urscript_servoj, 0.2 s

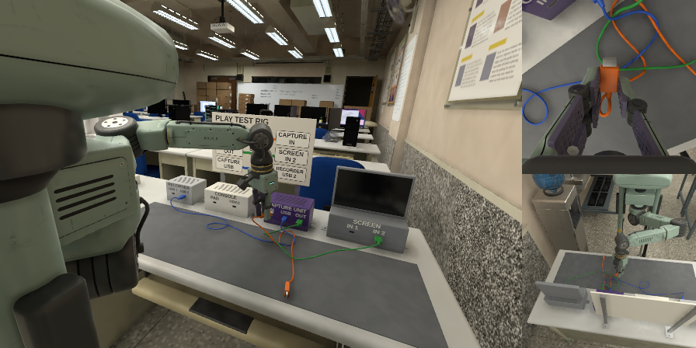R joints -48 109 81 114 -102 -85 -35, 688 -98 104, 17 -3 -98, -53 -84 -6, 19. Torso joints 534. Base. Camera 33 -322 435, 90 33 -28, 36 -93 5
servoj([-0.8454, 1.8977, 1.4107, 1.9943, -1.7864, -1.4780, -0.6121])
rq_move(215)
set_torso([0.534])
set_base([0.000, 0.000, 0.0000])

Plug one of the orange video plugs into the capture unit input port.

servoj([-0.7835, 1.8958, 1.5049, 1.8466, -1.8416, -1.4970, -0.8794])
rq_move(233)
set_base([0.000, 0.000, -0.0002])
